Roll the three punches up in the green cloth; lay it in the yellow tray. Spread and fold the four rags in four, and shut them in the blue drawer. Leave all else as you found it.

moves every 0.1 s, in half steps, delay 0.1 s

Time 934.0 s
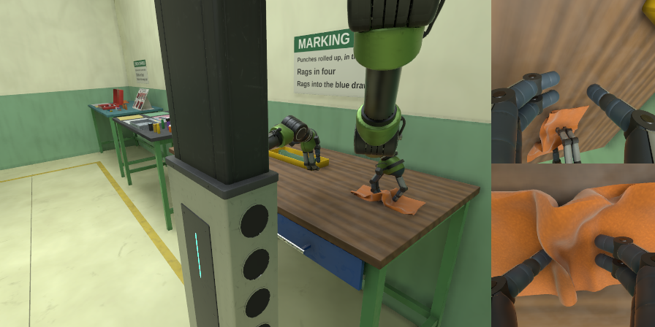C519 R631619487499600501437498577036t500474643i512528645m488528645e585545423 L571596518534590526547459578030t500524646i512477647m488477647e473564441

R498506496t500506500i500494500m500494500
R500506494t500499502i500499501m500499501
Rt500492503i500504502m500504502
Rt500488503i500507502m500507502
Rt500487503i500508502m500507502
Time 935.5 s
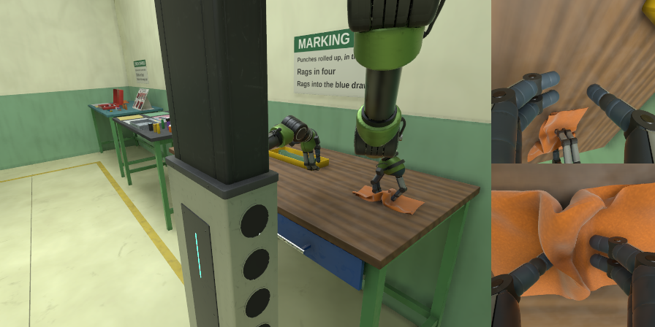C519 R631619487499600502437498577026t500479643i512523645m488523645e586545423 L571596518534590526547459578030t500524646i512477647m488477647e473564441

hold
Rt500503500i500496500m500496500
R500506494t500499502i500499501m500499501
Rt500497502i500501501m500501501
R500508494t500497502i500501501m500501501
Ri500501501m500501501
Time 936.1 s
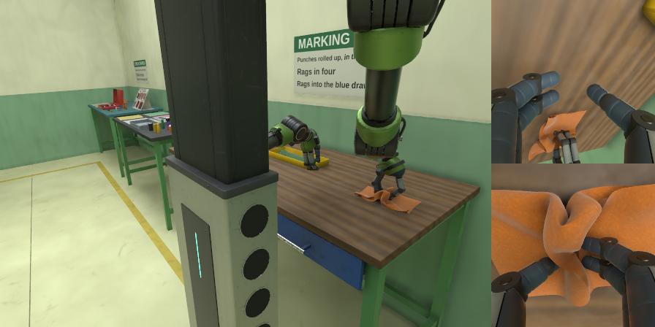C519 R631619487498600502437497577012t500487643i512516645m488516645e586545423 L571596518534590526547459578030t500524646i512477647m488477647e473564441

R500510494t500495502i500502501m500502501
Rt500494503i500502502m500502502
Rt500493503i500503502m500503502
R500508492t500495503i500501502m500501502
Rt500499501i500500501m500500501
Rt500503499i500497499m500497499
Rt500508498i500493498m500493498
R500508492t500511496i500490497m500491497
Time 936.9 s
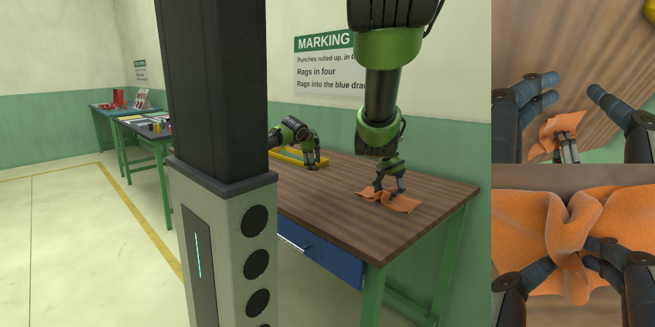C519 R631619487498600502437497577012t500487643i512516645m488516645e586546422 L571596518534590526547459578030t500524646i512477647m488477647e473564441

Rt500515494i500488496m500488496
Rt500514493i500488495m500487495
R500508494t500515493i500488496
Rm500487496
R500508494i500488496
hold
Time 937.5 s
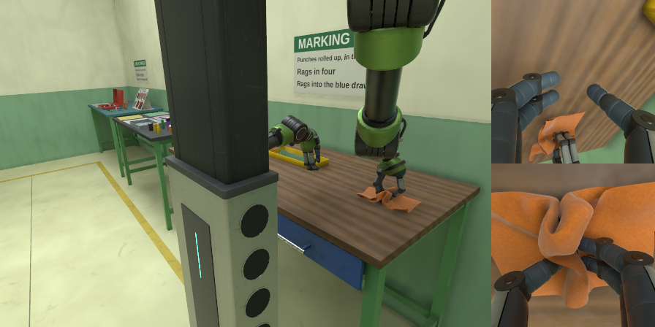C519 R631620487498600502437497577004t500491642i512512644m488513645e586546422 L571596518535590526547459578030t500524646i512477647m488477647e473564441

Rm500486495
R501508493
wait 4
R498510493
hold
hold
R500500494
R498498493
R498492493
R498488493
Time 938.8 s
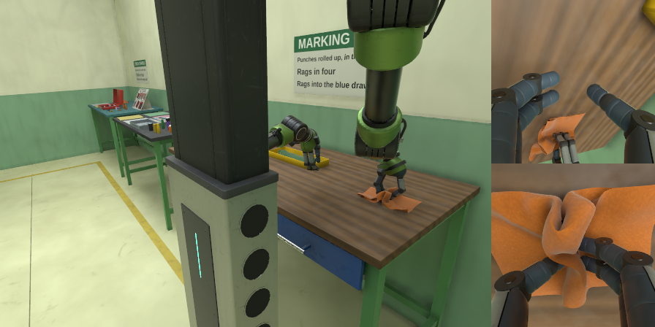C519 R631619486498600502437497577004t500491642i512512645m488512645e586546422 L571596518534590526547459578030t500524646i512477647m488477647e473564441

R498482496t500515493i500487495
R499478499
R499476499
R499478499
R500478497t500516492
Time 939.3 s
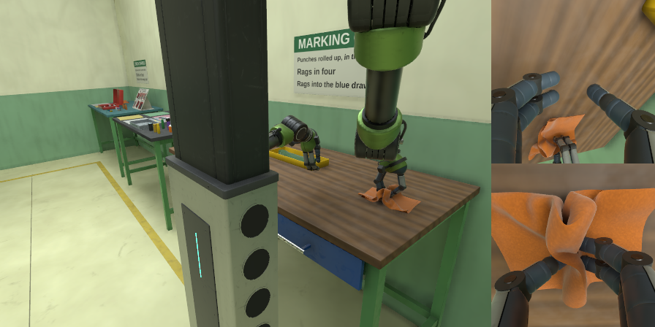C519 R631616486498600502437498577004t500491643i512512645m488512645e585547421 L571596518534590526547459578030t500524646i512477647m488477647e473564441

R500478497
R500478497
R500482497
R500488497
R499492499
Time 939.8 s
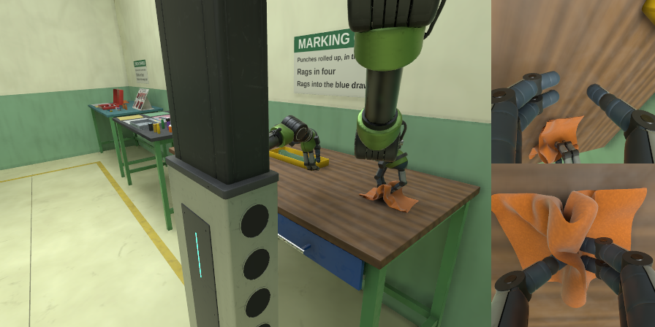C519 R631612486498600502437498577004t500491643i512512645m488512645e585547420 L571596518534590526547459578030t500524646i512477647m488477647e473564441

hold
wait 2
L500496497
R500488497e501488501 L500488497e501490501
R500472497e501472501 L499472499e501474501
R500454497e501456501 L499454499e501458501
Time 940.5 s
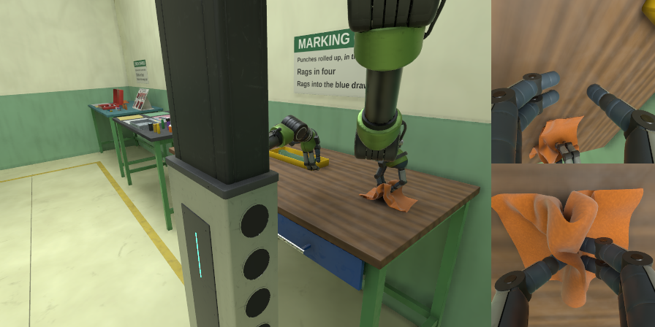C519 R631611486498600502437498577004t500491643i512512645m488512645e585546420 L571595518534590526547459578030t500524646i512477647m488477647e473563441

R498442496e500448500 L499440499e501448501
R498440496e501444501 L500438497e501444501
R498448496e501442501 L500446497e500444500
R499464499e502456504 L500466497e500460500
hold
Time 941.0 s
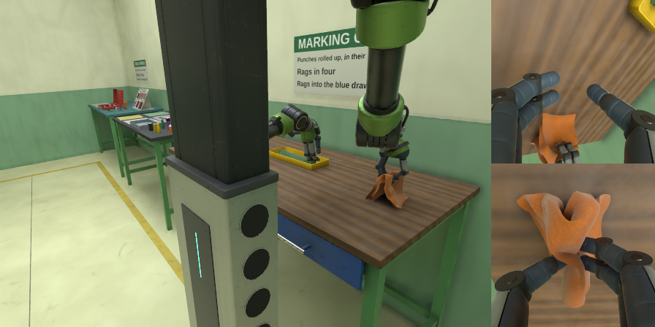C519 R631600486498600502437498577004t500491643i512512645m488512645e585536420 L571584518535590526547459578030t500524646i512477647m488477647e473553441

hold
hold
hold
R500498497
hold
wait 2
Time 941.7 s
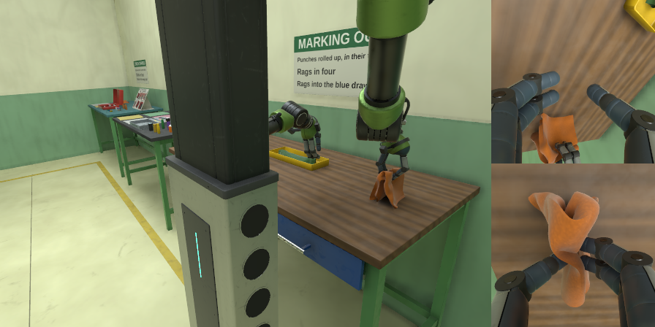C519 R631599486498600502437498577004t500491643i512512645m488512645e585535420 L571583518534590526547459578030t500524646i512477647m488477647e473552441

hold
R501494496503500503500
R501486493506500505500
R502476489512502508500
R505468486516502512500
R506460484519504515500
R506458481522504517500
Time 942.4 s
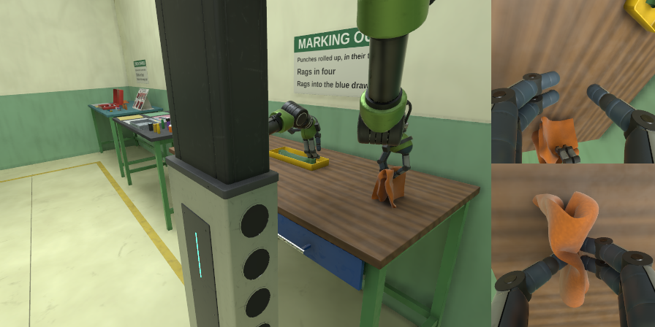C519 R632596485493599508438490577003t500491643i512512645m488512645e586537416 L571583518534590526547459578030t500524646i512477647m488477647e473552441

R506456478522504517500
R508458473522502517500
R510466458519502515500
R515472444516502512500
R517480427512502511500i500486494m500486494
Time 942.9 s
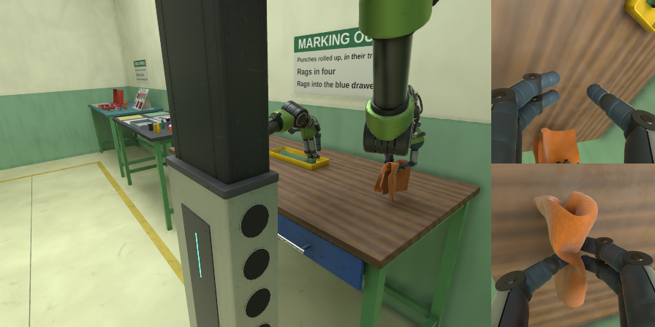C519 R634588480483596522441472576003t500492642i512512645m488512645e587542408 L571583518534590526547459578030t500524646i512477647m488477647e473552441

R522484415510500509500
R522488410510500507500
R522490407510500507500
R520492405510500507500 L499498499
R520492405507500507500
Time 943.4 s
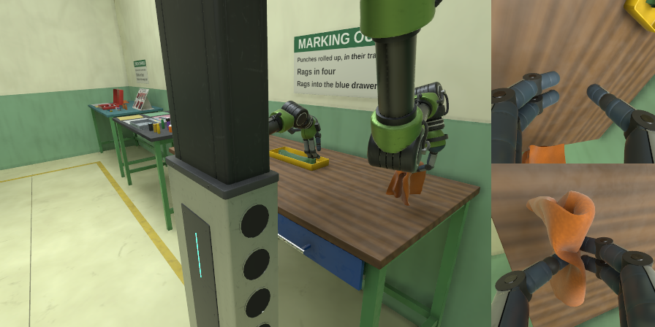C519 R638585464477593530444463574003t500492642i512512645m488512645e586547395 L571583518534590526547459578030t500524646i512477647m488477647e473552441

R517494406506500505500
R515496406504500504500
R512498406504500504500
R512498406504500504500
R510498407
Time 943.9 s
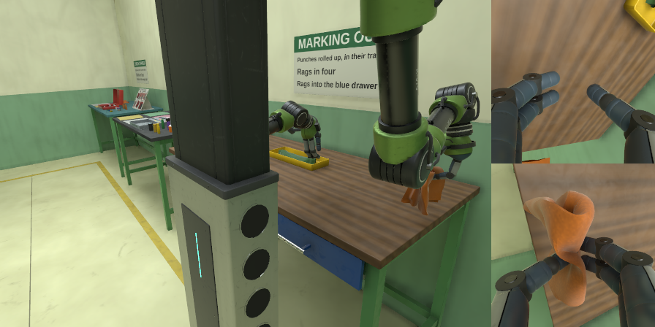C519 R642584446474590534445457572003t500492642i512512645m488513645e583551385 L571583518534590526547459578030t500524646i512477647m488477647e473552441

R511500413503500503500
R507500429
R504500447501500501500
R501500469
hold
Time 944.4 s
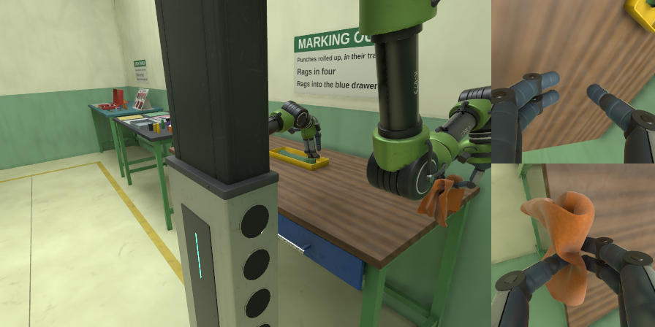C519 R644585431472589536446455571003t500492642i512512645m488513645e580552379 L571583518534590526547459578030t500524646i512477647m488477647e473552441

R500498494
hold
hold
hold
hold
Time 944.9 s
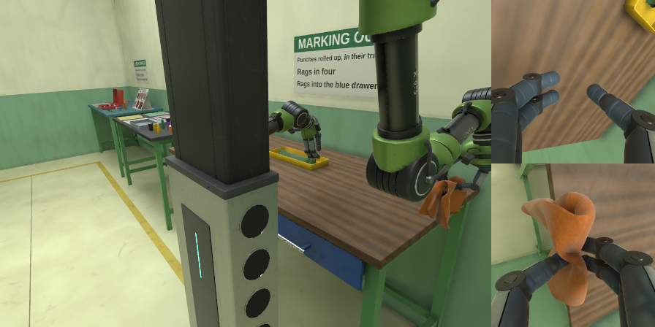C519 R644585430472589535446455571003t500492642i512512645m488513645e580552379 L571583518534590526547459578030t500524646i512477647m488477647e473552441

hold
hold
B497503500
B491509500
B483516500
B476522500
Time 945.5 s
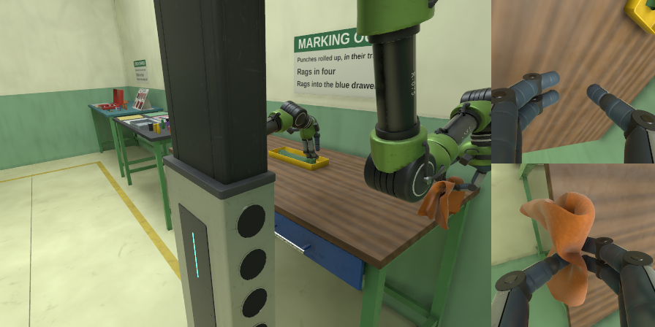C519 R640585430472589536446455571003t500492642i512512645m488513645e575552380 L568583519534590526547459578030t500524646i512477647m488477647e468552442

B470528500
B465533500
B461537500
B457541500
B453544500
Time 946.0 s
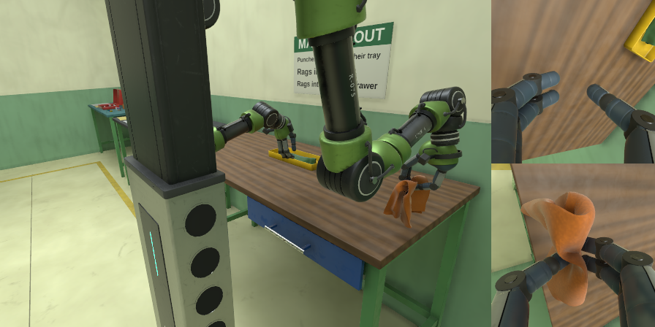C519 R613585433472589535446455571003t500492642i512512645m488513645e549552383 L540583522534590526547459578030t500524646i512477647m488477647e442552444

B451546500
B449548500
B449548500
B449548500
B451546501
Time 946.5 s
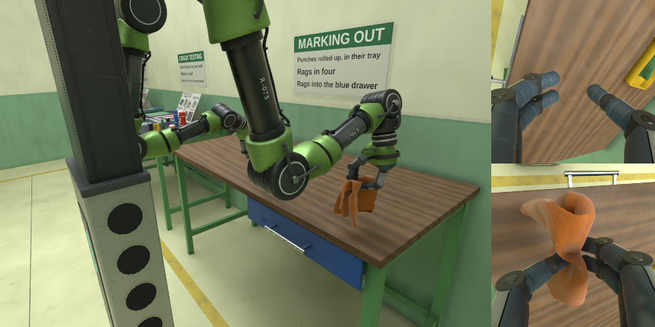C519 R576584437472589535446455571003t500492642i512512645m488513645e512552387 L503583526535590526547459578030t500524646i512477647m488477647e405552448

B453545501
B456541500
B460538500
B465533500
B470528500
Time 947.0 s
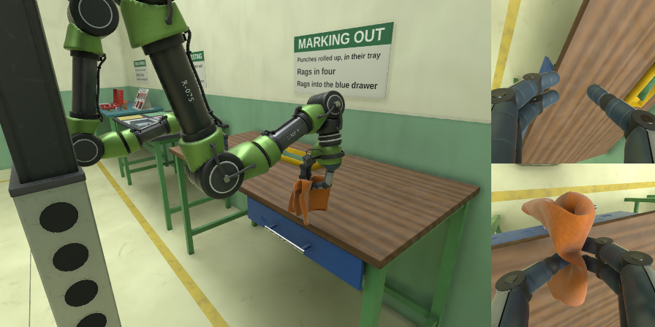C519 R544584441472589535446455571003t500492642i512512645m488513645e481552390 L471583529535590526547459578030t500524646i512477647m488477647e374552452

B476522500
B483516500
B490510500
R505502497501500501500
hold
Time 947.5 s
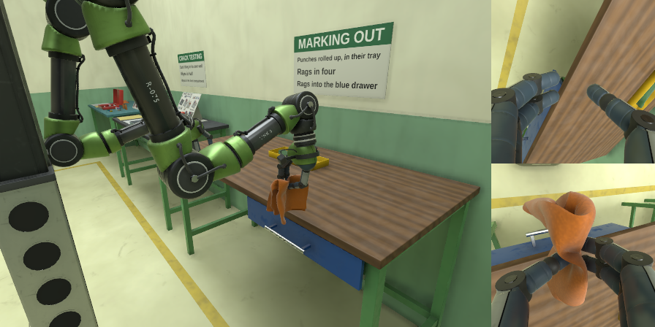C519 R533584442472589535446455571003t500492642i512512645m488513645e470552391 L460583530535590526547459578030t500524646i512477647m488477647e363552453

hold
hold
hold
hold
hold
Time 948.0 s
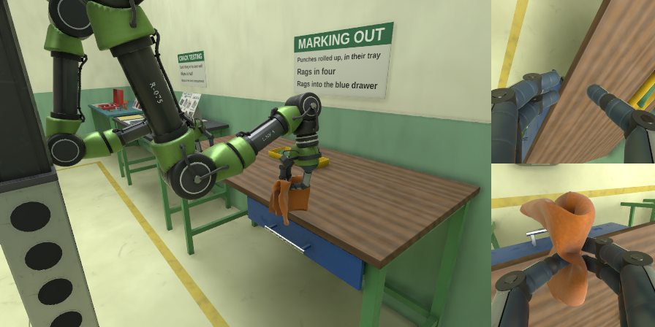C519 R534584442472589536446454571003t500492642i512512645m488513645e470552391 L461583530534590526547459578030t500524646i512477647m488477647e363552453

hold
R500500500
hold
hold
hold
